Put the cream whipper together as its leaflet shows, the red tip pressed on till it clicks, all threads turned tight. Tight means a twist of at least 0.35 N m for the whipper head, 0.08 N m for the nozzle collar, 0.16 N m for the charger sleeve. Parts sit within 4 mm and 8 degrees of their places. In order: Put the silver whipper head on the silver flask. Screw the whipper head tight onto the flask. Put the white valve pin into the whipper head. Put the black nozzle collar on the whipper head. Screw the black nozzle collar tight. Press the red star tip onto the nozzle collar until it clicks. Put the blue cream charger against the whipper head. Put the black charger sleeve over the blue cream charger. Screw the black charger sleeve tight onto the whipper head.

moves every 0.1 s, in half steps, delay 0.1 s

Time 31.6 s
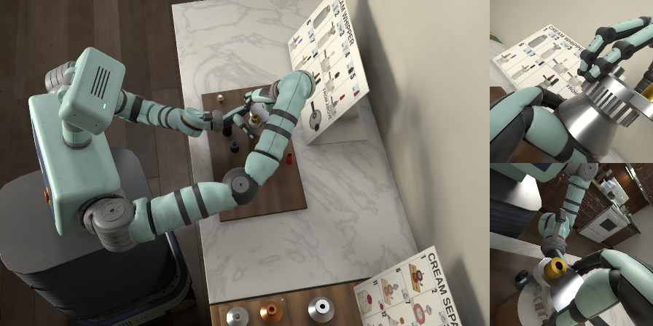C562 R503818458500600501414500551078t513494605i518584605m504585605e489794389 L503836459585509448448499415077t512507604i518416606m503419606e399868497

Rt500502500i500496500m500497500
Rt500504500i500494500m500495500
R499496497m500495500
Rt500503500i500495500m500495500
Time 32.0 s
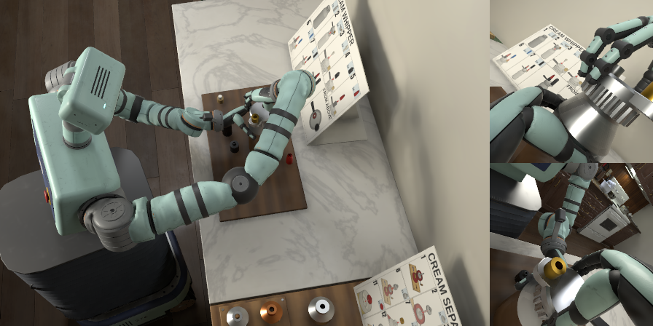C562 R503818459500600500414500551071t513497605i518579605m504581605e489794389 L503836460585509448448499415077t512507604i518416606m503419606e399868497

R498498499t500503500i500494500m500495500
Rt500503500m500495500
Rt500499500i500499500m500495500
Rm500495500
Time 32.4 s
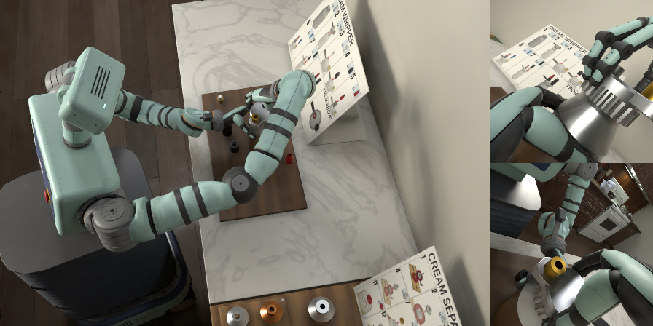C562 R503818459500600500414500552065t513499605i518576605m504576605e489794389 L503836460585509448448499415077t512507604i518416606m503419606e399868497

Rt500508501i500494501m500498500
Rt501525500i500484500m500493499
Rt502539495i499475497m500488498
Rt502540494i499473496m500486498
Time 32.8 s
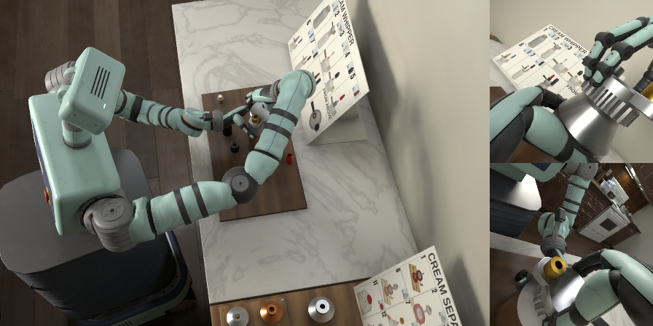C562 R503818459500600500414500552062t513501605i518575606m504575605e489794389 L503836460585509448448499415077t512507604i518416606m503419606e399868497

R497498498500510500500e501514498
R497498498500552500500i499473496e513530458
R499498497500592500500
R501498496500610500500
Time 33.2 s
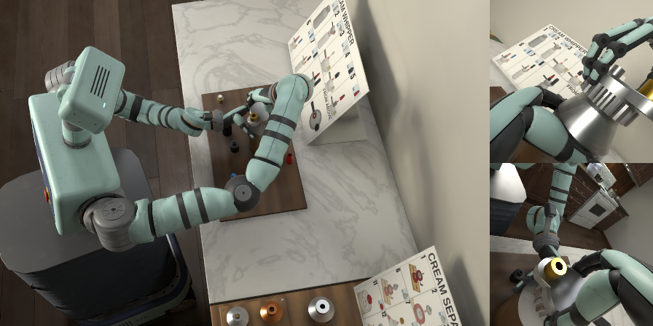C562 R503818459500600500431500572060t512502605i518574605m503574605e490797385 L503836460585509448448499415077t512507604i518416606m503419607e399868497

R499498494501612498500
R498498496501612498500
R497498498502612501500
R497498498502612501500e497454483
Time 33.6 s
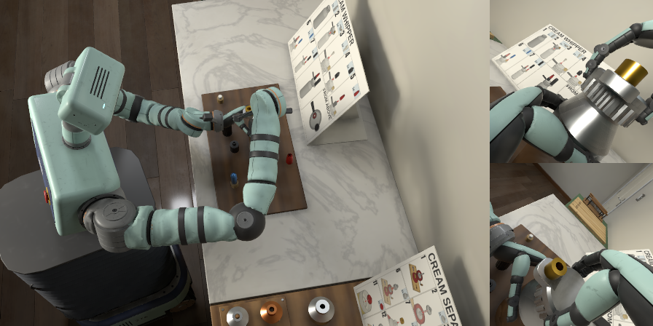C562 R503818458500600500508500600060t512502605i518574605m503575605e492796367 L503836459585509448448500415077t512507604i519416606m503419607e399868497

R497498498500614500500
R497498498498614499500
R497500498498614499500
R496500499498612499500
